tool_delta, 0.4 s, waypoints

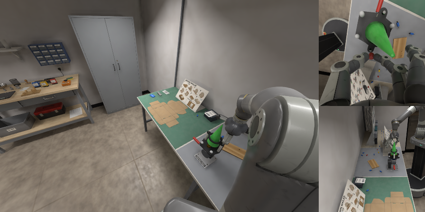R 408 559 383, 4 100 4, 71 -5 70, 10, tips 0 -19 175, 30 95 176, 0 14 177, -30 96 176. Base. Camera 903, 0 62 79, 100 0 0

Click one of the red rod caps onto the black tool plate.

R502498502501501499490t500511496i500500500m500486495r500500500 B500500500
